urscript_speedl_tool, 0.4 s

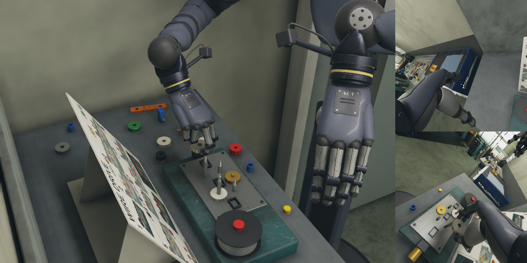R 6 706 849, 0 100 0, 61 0 -79, 31, tips 15 25 124, 24 70 125, 6 71 125, -10 43 56, -22 42 51. L 194 500 539, 0 100 0, 26 0 97, 96, tips 15 12 123, 21 -106 124, 4 -106 125, -13 -107 122, -28 -104 102. Camera 1739, 0 62 78, 100 0 0

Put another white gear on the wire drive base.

speedl(in_tool([0.057, 0.177, 0.034, 0.01, 0.01, -0.62]), a=5) # right
rq_move(212) # right
set_thumb([0.000, 0.000, 0.000]) # right
set_index([0.000, 0.000, 0.000]) # right
set_middle([0.000, 0.000, 0.000]) # right
set_ring([0.000, 0.000, 0.000]) # right
set_little([0.000, 0.000, 0.000]) # right
speedl(in_tool([0.000, 0.000, 0.000, 0.00, 0.00, 0.00]), a=5) # left
rq_move(0) # left
set_thumb([0.000, 0.000, 0.000]) # left
set_index([0.000, 0.000, 0.000]) # left
set_middle([0.000, 0.000, 0.000]) # left
set_ring([0.000, 0.000, 0.000]) # left
set_little([0.000, 0.000, 0.000]) # left
